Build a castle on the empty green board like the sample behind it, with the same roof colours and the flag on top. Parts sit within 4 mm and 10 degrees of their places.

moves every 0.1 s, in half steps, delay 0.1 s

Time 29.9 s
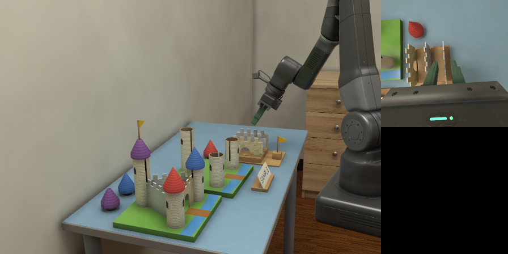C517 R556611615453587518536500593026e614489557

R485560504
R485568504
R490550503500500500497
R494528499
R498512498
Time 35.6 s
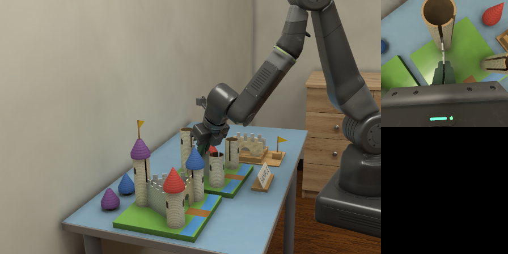C517 R504619552470587540580500560002e577497523

R502512500
R502510500
R502506502
hold
hold
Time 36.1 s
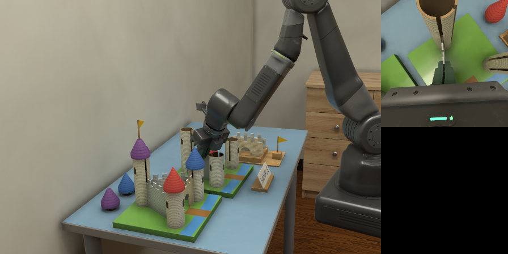C517 R504622552470587540580500560002e575498524

R502500502500500500515
hold
hold
hold
R502500500
hold
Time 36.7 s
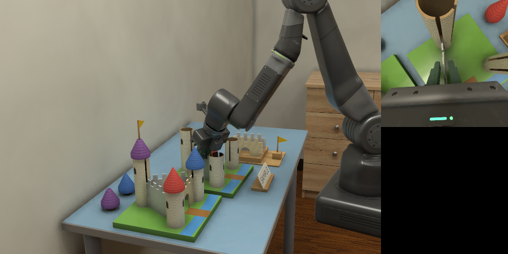C517 R504623552470587540580500560017e575498524

R502492498
R504478499
R504460497
R507444495
R512438502498514500500
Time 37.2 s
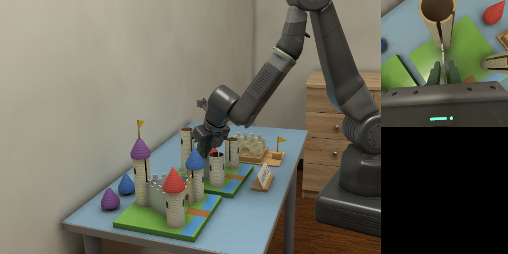C517 R505619552470587540580500560017e578496523

R524440515494534497500
R535450527491550495509
R540464534489558494500
R540478536489560494500
R539484538488558496500
